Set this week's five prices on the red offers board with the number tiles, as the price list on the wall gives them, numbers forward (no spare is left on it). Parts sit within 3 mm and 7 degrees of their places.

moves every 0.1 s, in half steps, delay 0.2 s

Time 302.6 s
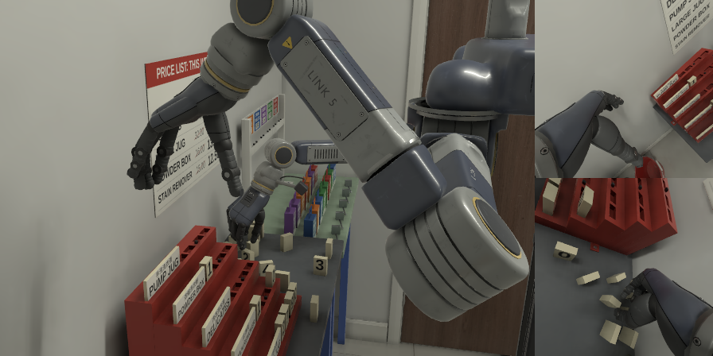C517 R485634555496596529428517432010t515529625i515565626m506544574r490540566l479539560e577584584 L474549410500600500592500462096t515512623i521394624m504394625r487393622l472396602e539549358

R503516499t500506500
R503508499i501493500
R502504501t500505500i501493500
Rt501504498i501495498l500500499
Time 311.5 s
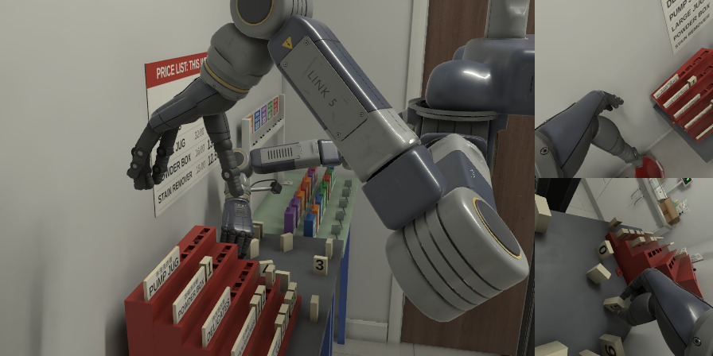C517 R478639542477597494524500403003t515533625i516558626m506544574r490540565l478539559e555579572 L474549410500600500592500462096t515512623i521394624m504394625r487393622l472396602e539549358

R510426491500574496500i501492498m500500497r500500497l501500497
R516422476500580496500m500500497
R519426458497578497500i501491497m500500497r500500497
R522432446495574496500t501508498m500500497l500501498e525516503
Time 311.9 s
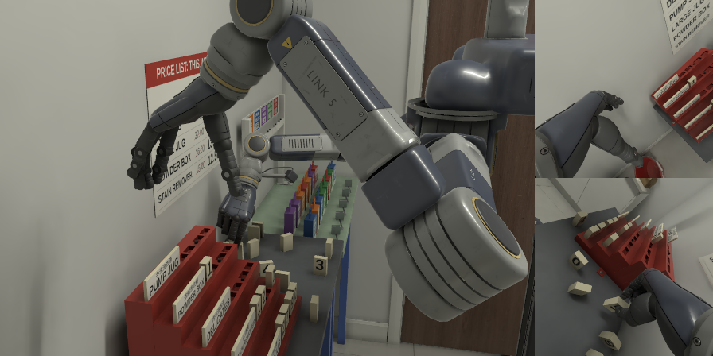C517 R479627541479598505479500402003t515534625i516558626m506544570r490540561l479539556e565580580 L474548410500600500592500461096t515512623i521394624m504394625r487393622l472396602e539549358

R527442433495572496500e507544473
R531450424495574496500m500500497r500501499e489562446
R533456418496576499500e471564422
R537470409496582499500r499501499l500501499e459568393
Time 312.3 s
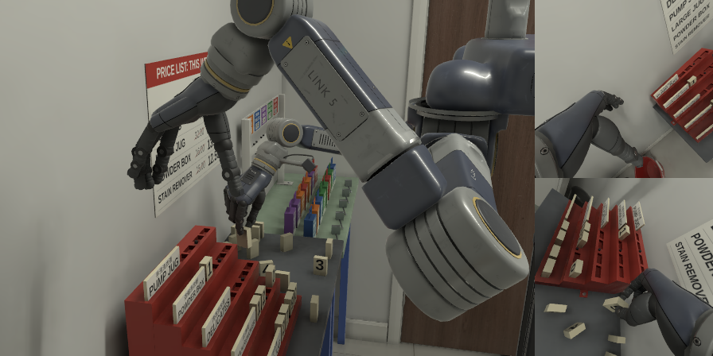C517 R486612526488599512425499434003t515533625i516558626m506544567r490540559l479540553e571588577 L474549410500600500592500462096t515512623i521394624m504394625r487393622l472396602e539549358

R541486402494588498500e450552383
R538504410496588500500
R533518423497582501500r500501499
R524542447498560499500
